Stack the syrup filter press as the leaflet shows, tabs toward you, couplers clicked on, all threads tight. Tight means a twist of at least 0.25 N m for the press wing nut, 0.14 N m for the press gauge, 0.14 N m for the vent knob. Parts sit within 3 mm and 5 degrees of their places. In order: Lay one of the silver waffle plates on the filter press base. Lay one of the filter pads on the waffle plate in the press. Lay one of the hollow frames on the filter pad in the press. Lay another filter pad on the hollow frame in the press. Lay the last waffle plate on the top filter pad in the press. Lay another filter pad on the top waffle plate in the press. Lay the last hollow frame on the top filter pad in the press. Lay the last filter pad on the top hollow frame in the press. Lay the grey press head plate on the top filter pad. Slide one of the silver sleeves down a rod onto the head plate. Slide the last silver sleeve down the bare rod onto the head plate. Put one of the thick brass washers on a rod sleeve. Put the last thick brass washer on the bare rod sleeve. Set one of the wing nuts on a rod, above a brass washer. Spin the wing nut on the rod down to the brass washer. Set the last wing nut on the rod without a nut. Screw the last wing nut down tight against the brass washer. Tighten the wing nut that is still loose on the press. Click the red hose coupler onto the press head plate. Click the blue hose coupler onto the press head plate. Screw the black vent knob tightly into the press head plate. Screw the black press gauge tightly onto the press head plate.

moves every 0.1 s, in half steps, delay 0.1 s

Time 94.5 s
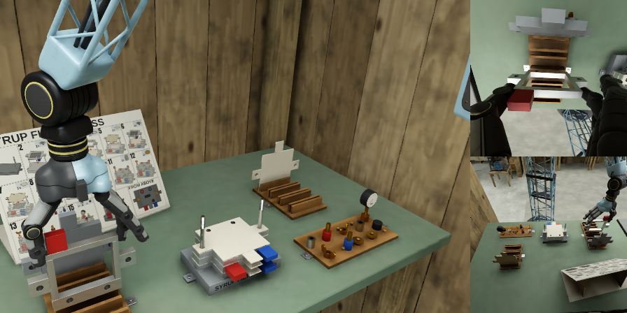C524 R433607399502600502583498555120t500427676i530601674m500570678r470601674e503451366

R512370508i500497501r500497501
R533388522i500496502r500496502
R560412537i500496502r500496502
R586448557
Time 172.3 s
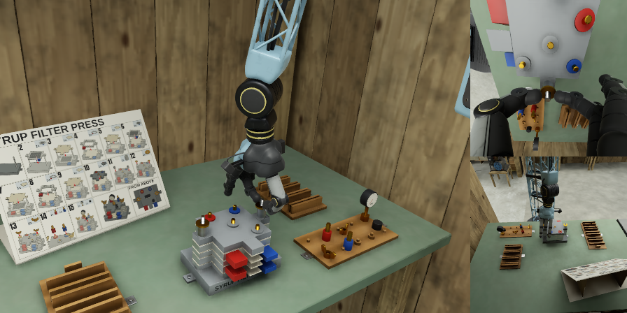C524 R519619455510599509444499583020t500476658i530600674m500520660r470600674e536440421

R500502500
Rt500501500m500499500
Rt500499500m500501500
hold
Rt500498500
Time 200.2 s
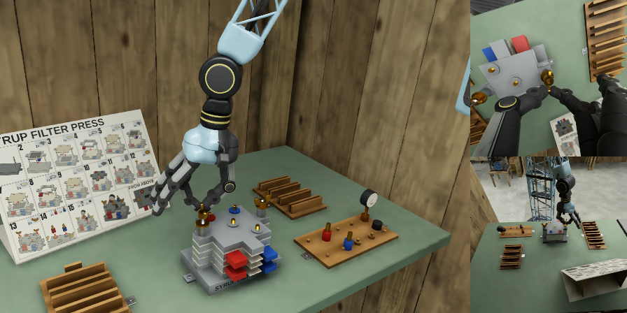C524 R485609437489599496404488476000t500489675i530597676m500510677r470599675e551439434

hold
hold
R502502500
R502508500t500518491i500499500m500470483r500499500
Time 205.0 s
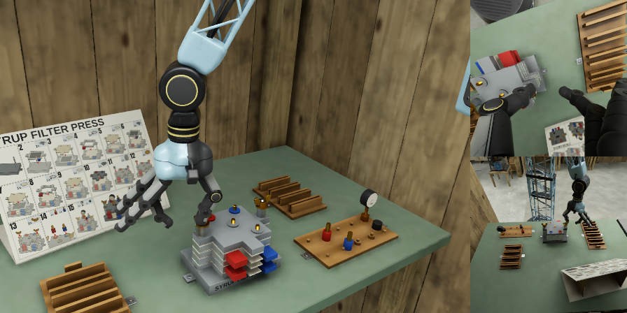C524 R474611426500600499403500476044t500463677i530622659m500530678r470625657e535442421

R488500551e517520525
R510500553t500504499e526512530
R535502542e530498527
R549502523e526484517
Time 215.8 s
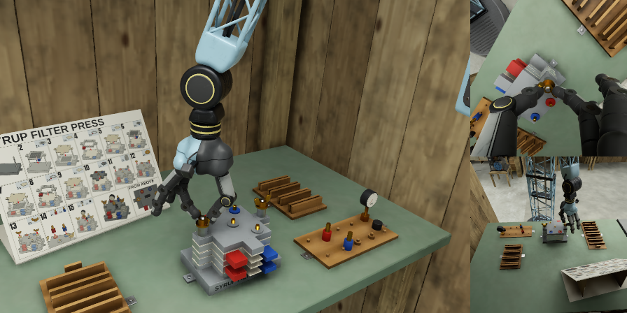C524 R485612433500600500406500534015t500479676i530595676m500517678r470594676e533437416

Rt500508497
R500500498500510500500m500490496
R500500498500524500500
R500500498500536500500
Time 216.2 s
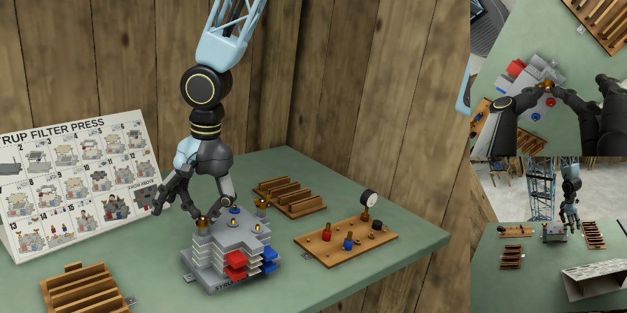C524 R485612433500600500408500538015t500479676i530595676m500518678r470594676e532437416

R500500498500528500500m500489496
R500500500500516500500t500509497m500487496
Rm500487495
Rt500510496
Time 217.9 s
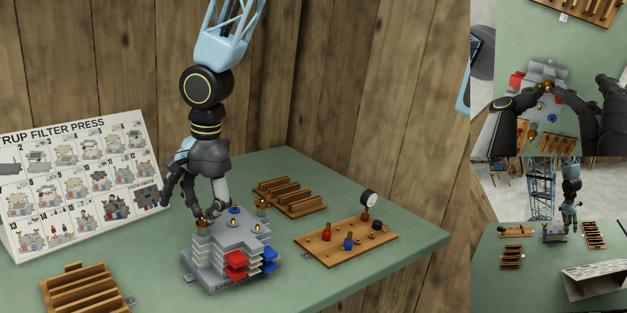C524 R485612433500600500428500569015t500479676i530595676m500518678r470594676e529437412

R500500500500524498500t500510496m500486495
R500500500500538498500
R500500500500532500500m500487495
Rt500512496m500484494
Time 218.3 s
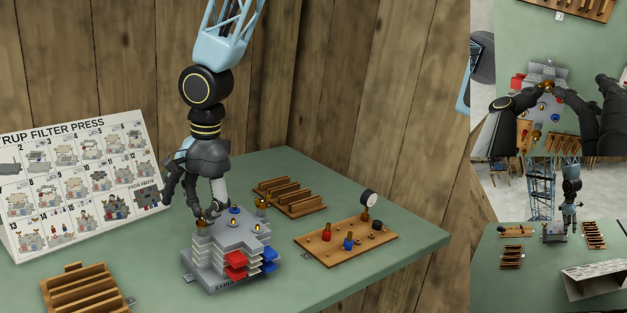C524 R485612433500600500434500575018t500477676i530595676m500519678r470594676e528437411

Rt500515495m500480492
Rt500516494m500478491
R498500500502510498500r500501500
R498500500502472498500t500513496i500508496m500484494r500508496
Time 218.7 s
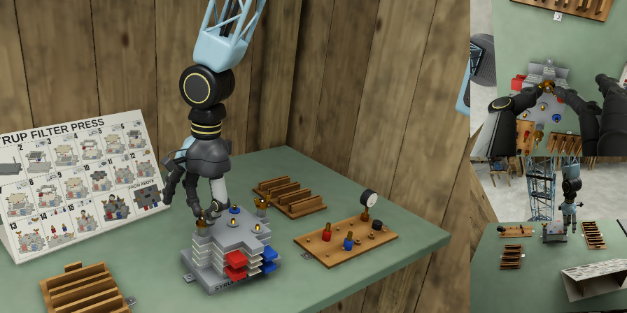C524 R485612433500600500435500576019t500477676i530595676m500519678r470594676e529437411

R498498500500438500500t500505498i500520489m500494498r500520489
R500484500500452500500t500500499i500522487m500502500r500522487
R500468502500484500500t500498500i500519487m500506501r500520487
R502452500500498500500i500513490m500506501r500513490
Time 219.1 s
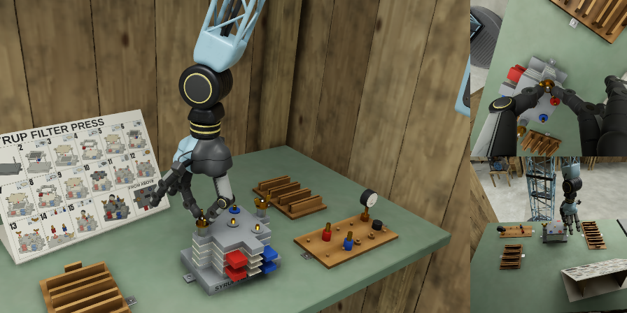C524 R485611433500600500413500550013t500480675i530612667m500516677r470612667e531436414

R507448503500492500500m500503501
R519462513500470500500
R532484520498446498500
R544500526498422498500m500499500
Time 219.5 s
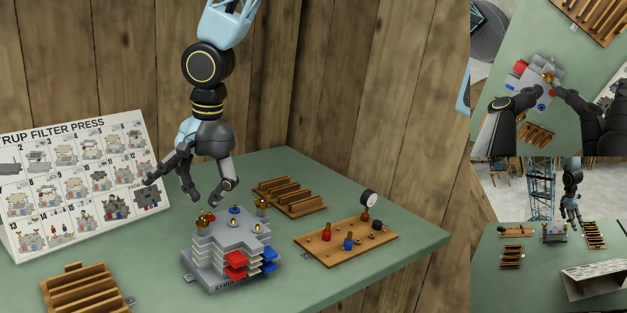C524 R487601434500600501408499540020t500478676i530624657m500521678r470624657e536428414

R551504531500406500500t500499500m500500499
R553504533500400500500
R553502533500398500500
R553504533498400500500
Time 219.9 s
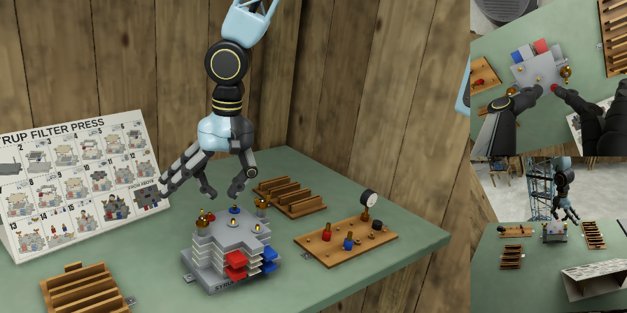C524 R497602440500600500403500475021t500477676i530625657m500521678r470625657e548429426

R551504533498402500500
R551504531500406500500e578518556
R548504529500410500500
R546504530500414500500
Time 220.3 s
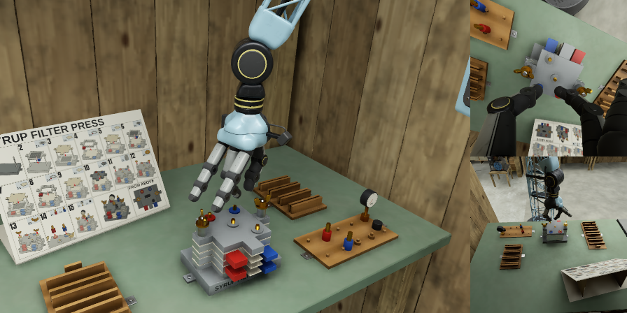C524 R508602447500600499445499416021t500477676i530625657m500521678r470625657e564432439

R545504530500416500500
R539502523500428500500
R527502515500448500500
R516500507500472500500
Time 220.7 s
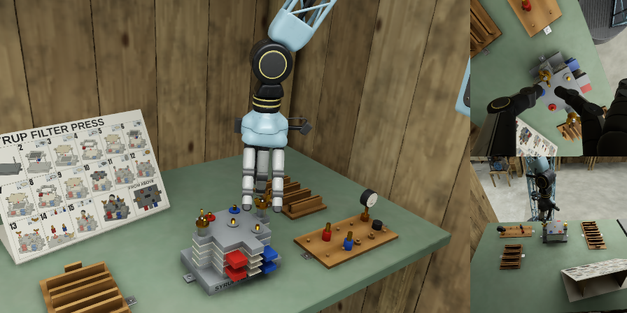C524 R517603453500600499503499400021t500477676i530625657m500521678r470625657e579435447

R507500503500490500500
hold
hold
R500518500
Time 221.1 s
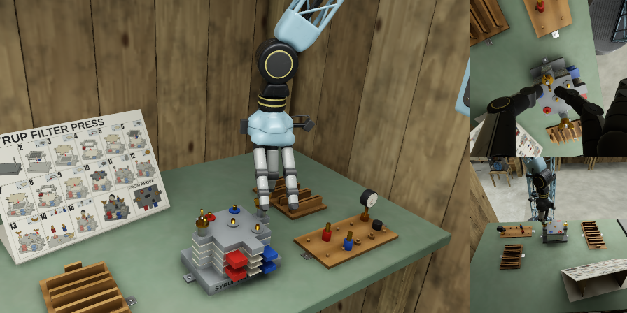C524 R519603454500600499516499401021t500477676i530625657m500521678r470625657e582436449

R500534500500502500500
R500542500500506500500
R498538502500516500500t500502500m500499500
R500524500500544500500t500504500m500496500
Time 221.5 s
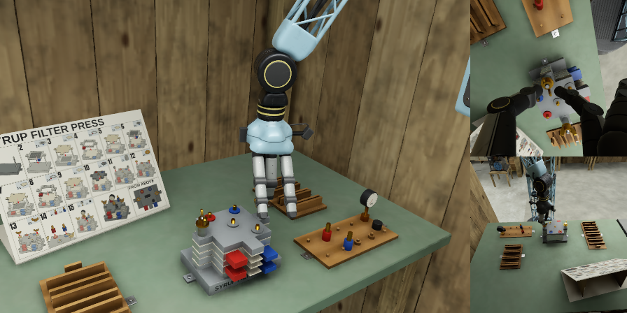C524 R519609454500600499514499401021t500477676i530625657m500521678r470625657e579440449

R500508500500572500500
R498498500500588500500t500502500m500499500e465480478
R500498498500596500500t500504498i500498502m500495498r500498502
R502500500500600500500t500505498i500496504r500496504
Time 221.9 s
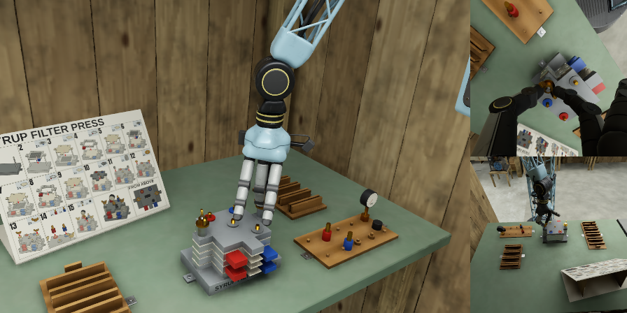C524 R518612454500600499468499405016t500479676i530625657m500518678r470625657e573440447

R502500500500600500500i500494506m500493497r500494505
R500498500500602498500t500506498i500494505m500492497r500494505
R500498500500604498500t500507497i500495504m500491496r500494504
R500498500500590500500t500508497i500497502m500490496r500494505
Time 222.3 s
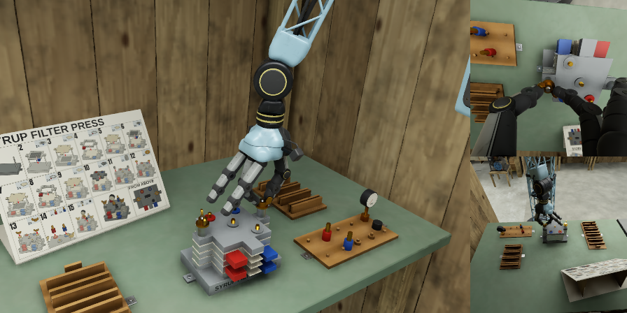C524 R518612455500600499412499452017t500479676i530619662m500519677r470619662e563436440

R500498498502568500500t500509497i500499501m500489496r500494504
R500498498500540500500t500510496m500487495r500494504
R500498498500518500500i500502499m500486495r500498501
Rt500511495m500485494r500496502
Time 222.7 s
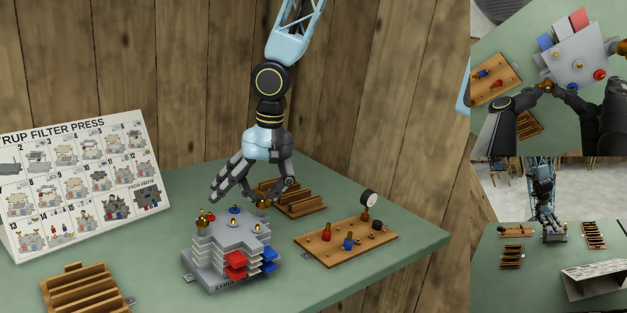C524 R518612455500600500400500500017t500478676i530613667m500519677r470611668e557435436

Rt500512496i500499500m500484494r500495503
R500498498t500513495i500499501m500483493r500494503
R500498498500518500500i500496502m500482493r500495503
R500498498500538500500t500514494i500495503m500481492r500496502
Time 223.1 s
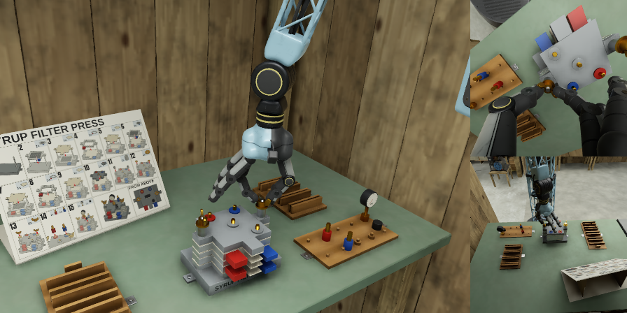C524 R518612455500600500400500502016t500479676i530613667m500518677r470606671e557435436

R500498498500536500500t500515494m500480491r500496502
Ri500494504m500479491r500496502
Rt500516493i500493504m500478490r500496502
hold
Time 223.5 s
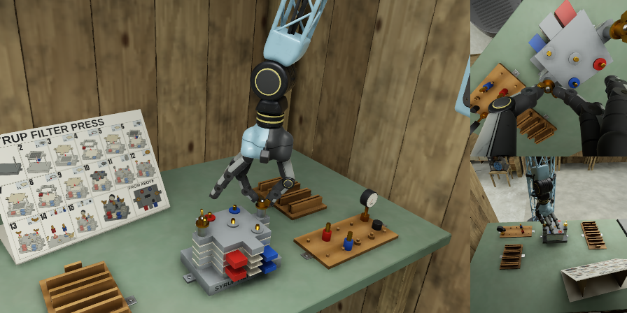C524 R519612455500600500402500520016t500479676i530606671m500518677r470600673e555434434

R500498498500506500500t500517493i500496502m500476489r500497502
R500498498500520500500t500518493i500495502m500475489r500497502
R500498498500538500500
R500498498500536500500i500495502r500497501
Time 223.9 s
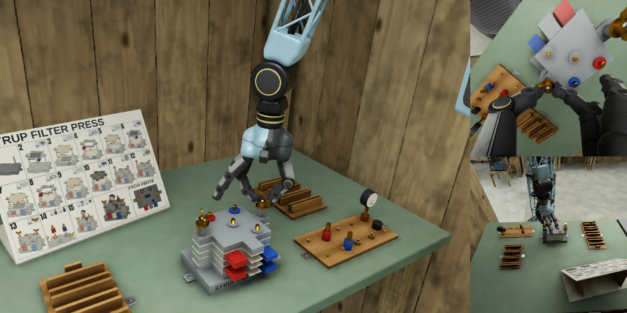C524 R519612455500600500403500524015t500479675i530600674m500518677r470597675e554434434

hold
hold
R500498498500524500500
R500498500500540500500
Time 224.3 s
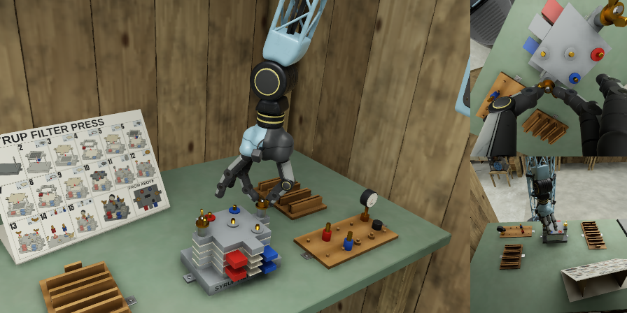C524 R519612455500600500407500537015t500479675i530596676m500518677r470594676e553434433

R500498500500532498500
hold
hold
R500498500500524500500
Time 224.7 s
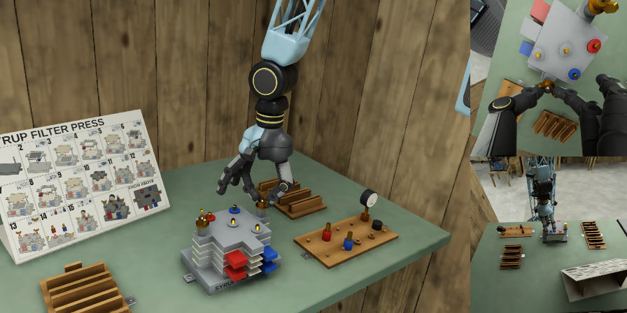C524 R519612455500600500415500552016t500479675i530596676m500518677r470594676e551434431

R500498500500540500500
R500498500500532500500
Rt500517493i500499501m500476489
hold
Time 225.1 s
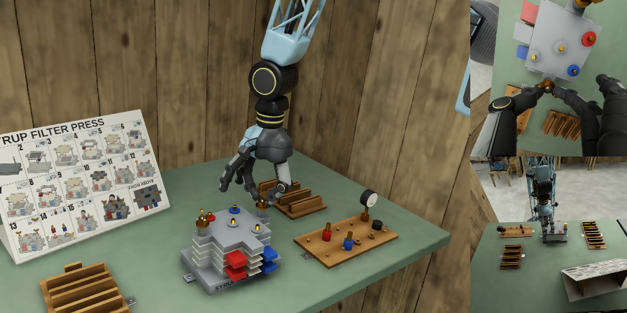C524 R519612455500600500424500565016t500479676i530596676m500518677r470594676e550434430

hold
R500498500500526500500
R500498500500540500500
R500498500500532500500
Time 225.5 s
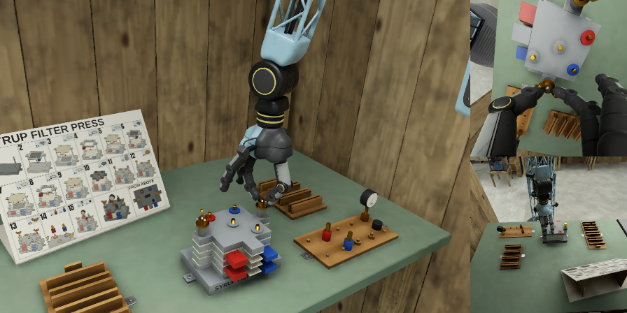C524 R519612455500600500428500569016t500479676i530595676m500518677r470594676e550433430

hold
hold
R500498500500526500500
R500498500500540500500
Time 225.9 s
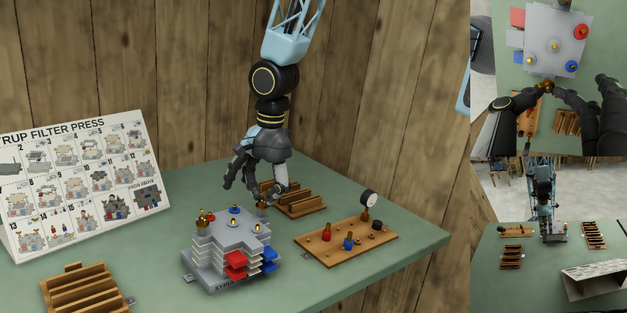C524 R519612455500600500436500577016t500479676i530595676m500518677r470594676e549433429

R500498500500532500500
hold
hold
R500498500500524500500
